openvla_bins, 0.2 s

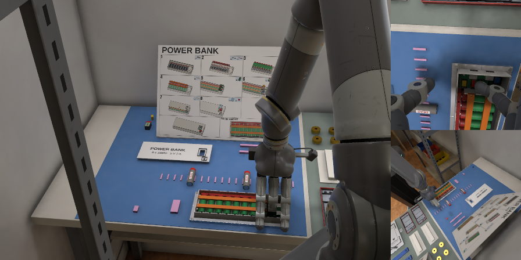R 206 168 1192, 7 78 62, -15 62 -77, 70, tips 0 -49 176, 30 120 161, 0 44 174, -30 119 162. Base. Camera 860, -5 -82 -57

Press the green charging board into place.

128 134 132 128 128 128 118 128 129 128 128 128 128 128 128 128 128 128 128 128 128 128
